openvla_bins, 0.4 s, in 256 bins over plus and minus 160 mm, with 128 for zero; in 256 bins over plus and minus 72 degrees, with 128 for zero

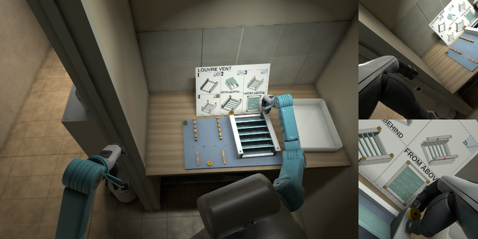R 492 -58 1386, 5 58 81, -4 -81 58, 27, tips 13 25 124, 21 67 125, 4 67 124. L -190 154 764, 4 57 82, -3 82 -57, 96, tips 15 12 123, 21 -106 124, 4 -106 125. Base. Camera 1216, -4 -57 -82

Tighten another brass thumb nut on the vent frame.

128 129 128 126 86 67 61 130 131 127 128 127 127 128 128 129 128 128 128 128 128 128 255 128 128 128 128 128 128 128 128 128 128 128 128
